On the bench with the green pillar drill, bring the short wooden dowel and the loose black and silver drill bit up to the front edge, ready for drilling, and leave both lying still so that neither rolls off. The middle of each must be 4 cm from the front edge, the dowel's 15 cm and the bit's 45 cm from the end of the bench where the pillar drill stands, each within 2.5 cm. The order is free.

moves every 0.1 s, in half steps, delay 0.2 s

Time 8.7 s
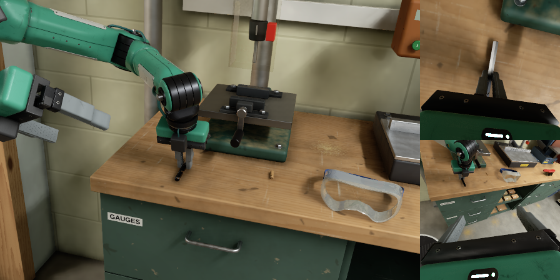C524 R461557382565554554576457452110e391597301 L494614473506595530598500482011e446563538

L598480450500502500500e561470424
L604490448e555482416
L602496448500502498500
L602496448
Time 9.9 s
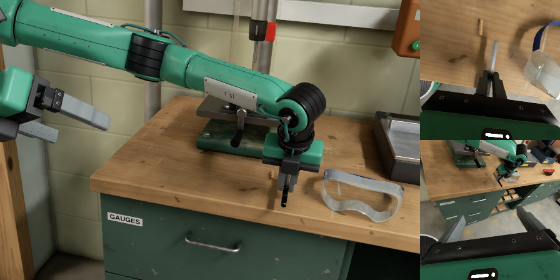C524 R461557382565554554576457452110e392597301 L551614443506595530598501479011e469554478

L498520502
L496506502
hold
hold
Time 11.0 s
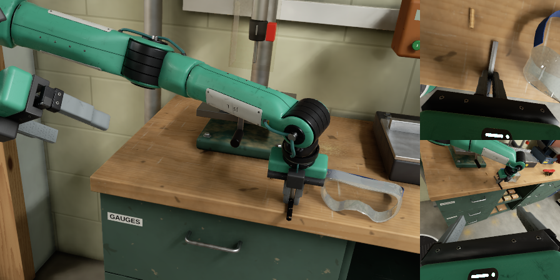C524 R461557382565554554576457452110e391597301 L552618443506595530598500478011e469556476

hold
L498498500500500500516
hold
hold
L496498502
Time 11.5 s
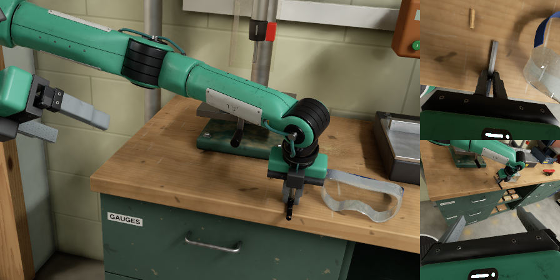C524 R461557382565554554576457452110e392597301 L552618443506595530598500478027e469556475

hold
hold
L496478502
L496458506
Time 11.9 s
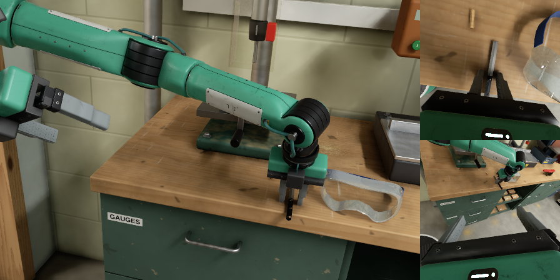C524 R461557382565554554576457452110e391597301 L552618443506595530598500478027e469556475

L489452530502498498500
L482464559504496498500
L479486583506494500500
L476502589504494500500
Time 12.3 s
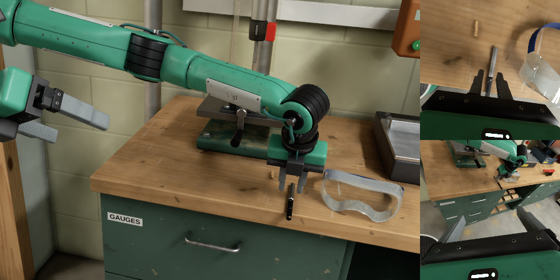C524 R460557382565554554576457452110e392597301 L550611449507595532598500480027e469553485

L477510581504494500500
L479508571504494500500
L484506553504496500500
L488502542
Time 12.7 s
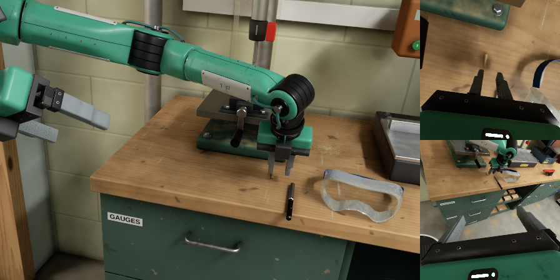C524 R461557382565554554576457452110e391597301 L546612466506594535599500484027e467555501

L491500522
hold
hold
hold
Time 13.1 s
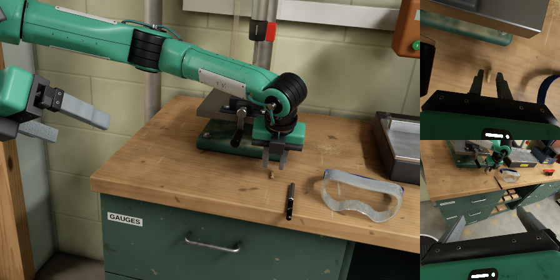C524 R461557382565554554576457452110e391597301 L545613472505593536599500485027e465555506

hold
L498496500
L500496498
hold
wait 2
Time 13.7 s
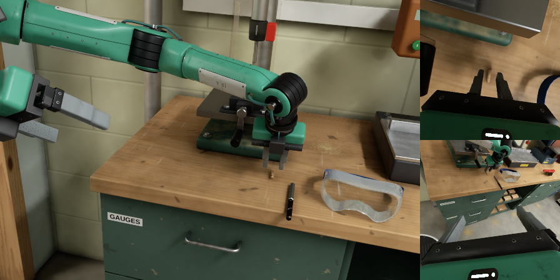C524 R461557382565554554576457452110e392597301 L545613471505593536599500485027e465555505

L496512500
L494524500500502500500
L494528500502504500500
L496520500
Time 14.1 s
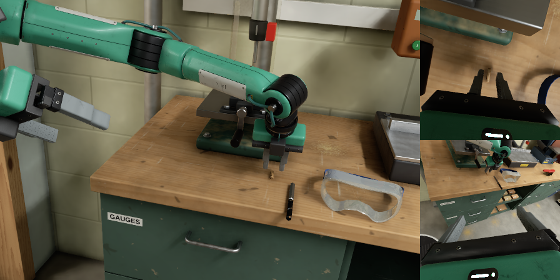C524 R461557382565554554576457452110e391597301 L545615471505593536599500484027e465556505

L496510500
hold
hold
L498500500500500500473
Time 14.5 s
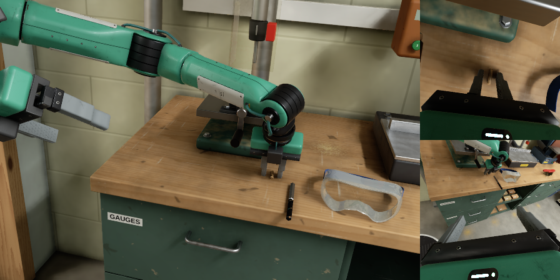C524 R461557382565554554576457452110e391597301 L545618471506593537599500483027e465557505

hold
hold
hold
hold
hold
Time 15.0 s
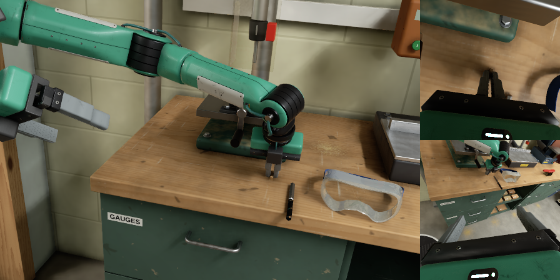C524 R461557382565554554576457452110e391597301 L545618471506593536599500483006e465557504

L492478498
L484456491
L461450472498502500500
L434462453498504500500
L416480445498506502500
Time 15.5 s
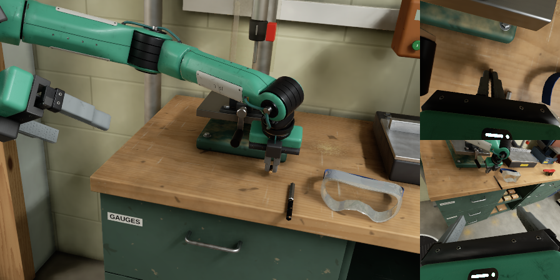C524 R461557382565554554576457452110e392597301 L541612468507593536598500482006e465555507

L408492444498506502500
L400500456498506502500
L395500470496506502500
L390500486496504502500e482494545
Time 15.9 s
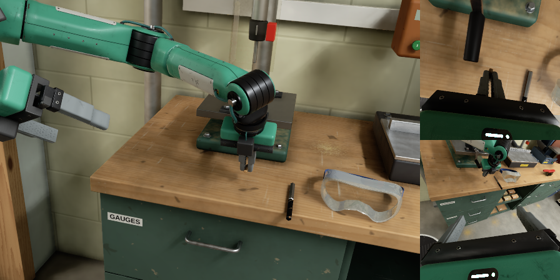C524 R461557382565554554576457452110e391597301 L523609458508593535597499478006e462557514

L390498496498504502500e482486547
L390498504498506504500e478496545
L390500508498506504500e474506545
L396504510498504502500
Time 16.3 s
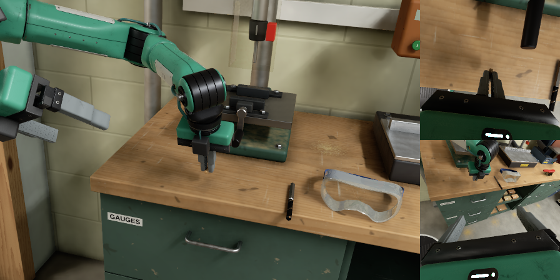C524 R461557382565554554576457452110e392597301 L501609457509594532596499474006e457557524

L404512510498504502500
L426524507498504502500
L450536506
L474538503
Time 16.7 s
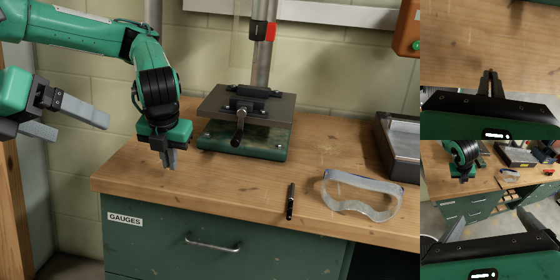C524 R460557382565554554576457452110e392597301 L482612459510595531596499470006e452559532

L490530500
L498516498
hold
L498502500
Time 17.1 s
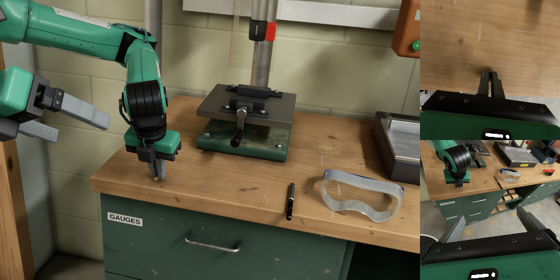C524 R461557382565554554576457452110e392597301 L479618459510595531595500470006e451562533

hold
R498498500 L498502500498500500521
hold
hold
hold
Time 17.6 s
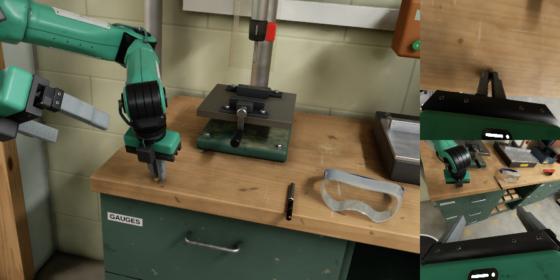C524 R461557382565554554576457452110e392597301 L478618459510595530595500470027e451562533

L498496500
L498480500
L498456498
L496428490e518458491
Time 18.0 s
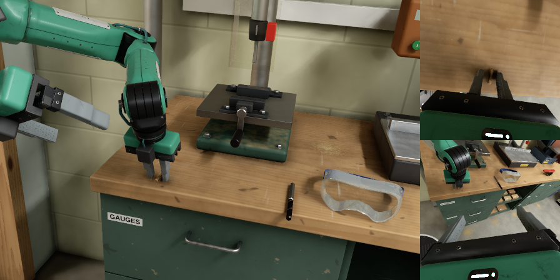C524 R461557382565554554576457452110e392597301 L478617459510595530595500470027e451561533

L495414484e529428485
L495414476e533414479
L493422472e529422477
L493436474e523434477
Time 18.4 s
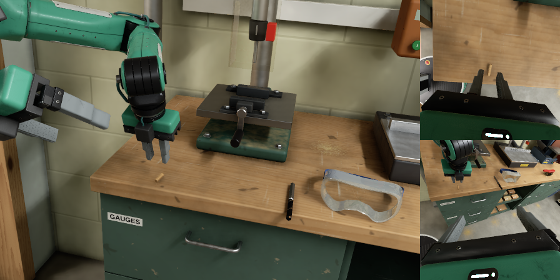C524 R460557382565554554576457452110e392597301 L478601456510595530595499470027e455549531

L493450480e517444481
L494472490e508468488
hold
hold
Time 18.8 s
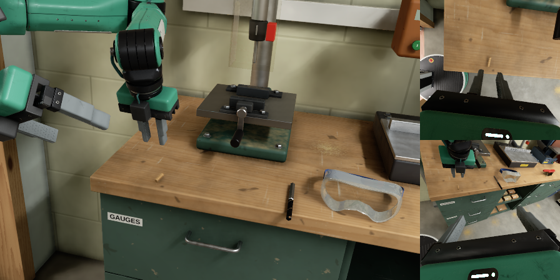C524 R461557382565554554576457452110e391596301 L477591452510595530595500470027e458537528

hold
hold
hold
hold
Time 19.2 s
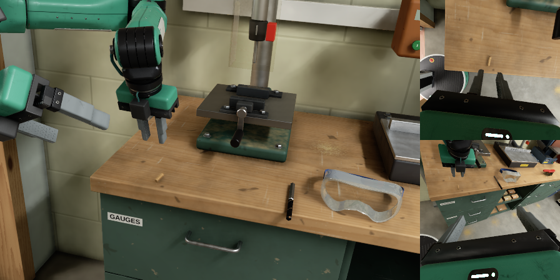C524 R461557382565554554576457452110e391596301 L477591452510595530595500470027e458537528

hold
hold
hold
hold
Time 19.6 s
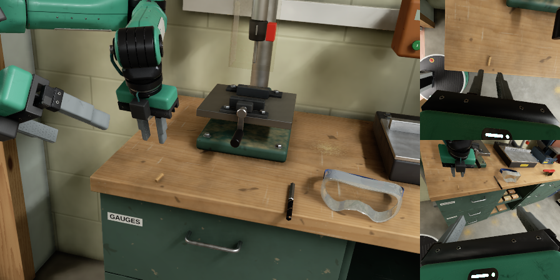C524 R461557382565554554576457452110e391596301 L477591452510595530595500470027e458537528

hold
hold
hold
hold
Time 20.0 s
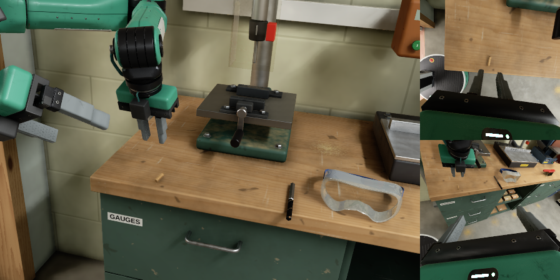C524 R461557382565554554576457452110e391596301 L477591452510595530595500470027e458537528

done
